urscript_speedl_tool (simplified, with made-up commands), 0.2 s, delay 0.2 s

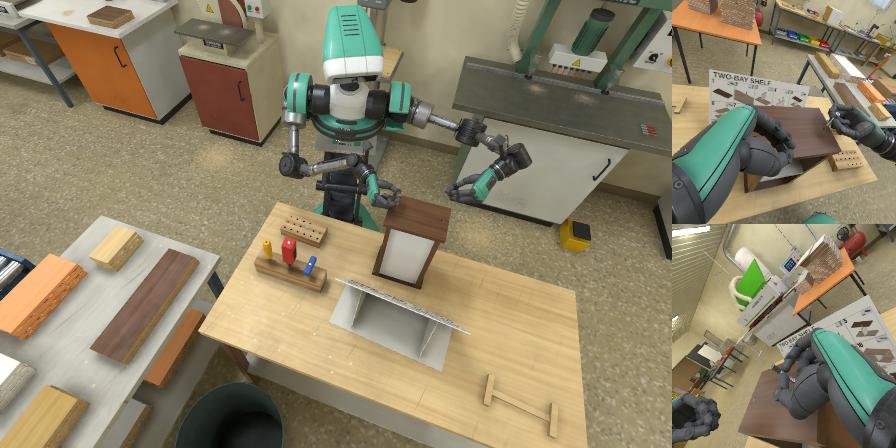R 234 825 721, 91 10 -41, -41 1 -91, 0, tips 18 37 107, 19 53 108, 7 45 64, -10 43 57, -22 41 52. L 394 800 745, -74 60 29, 29 -10 95, 0, tips 16 -42 123, 23 -53 125, 6 -51 125, -10 -41 60, -22 -41 55. Base. Camera 1209, 2 80 60, 100 -3 0

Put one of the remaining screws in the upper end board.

right: speedl(in_tool([-0.030, 0.009, -0.006, -0.01, 0.06, -0.05]), a=5)
right: rq_move(254)
right: set_thumb([0.000, 0.000, 0.000])
right: set_index([0.000, 0.000, 0.000])
right: set_middle([0.000, 0.000, 0.000])
right: set_ring([0.000, 0.000, 0.000])
right: set_little([0.000, 0.000, 0.000])
left: speedl(in_tool([0.000, 0.000, 0.000, 0.00, 0.00, 0.00]), a=5)
left: rq_move(255)
left: set_thumb([0.000, 0.000, 0.000])
left: set_index([0.000, 0.000, 0.000])
left: set_middle([0.000, 0.000, 0.000])
left: set_ring([0.000, 0.000, 0.000])
left: set_little([0.000, 0.000, 0.000])
set_base([0.000, 0.000, 0.00])
